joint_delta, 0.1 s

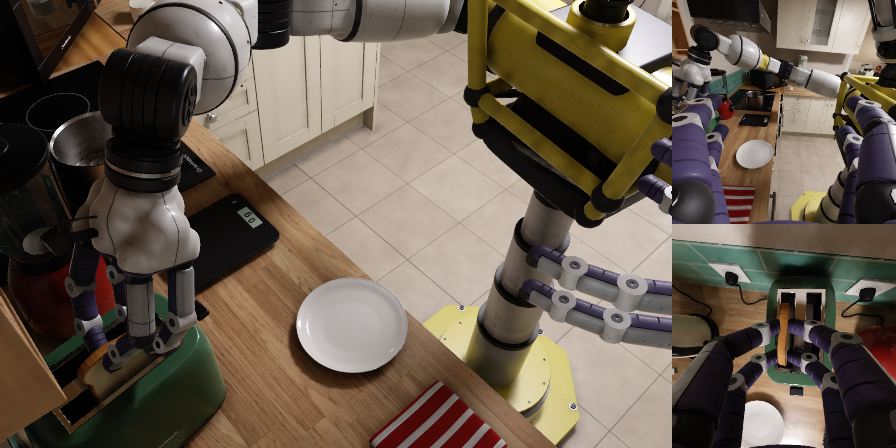R joints 102 5 -77 59 81 -85 126, 931 52 247, 38 20 -90, 32 -95 -8, 5, tips 29 -15 235, 29 16 235, -29 15 235, -29 -16 234. L joints 34 39 28 132 -54 84 -93, 404 315 430, 16 -98 -7, -98 -17 6, 202, tips 29 117 235, 29 -117 234, -29 -117 234, -29 117 234. Torso joints 588. Camera 915 554 949, -35 -57 -75, -85 52 0

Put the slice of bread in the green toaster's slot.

R492502501504498503502498t500501500i500499500m500499500r500501499
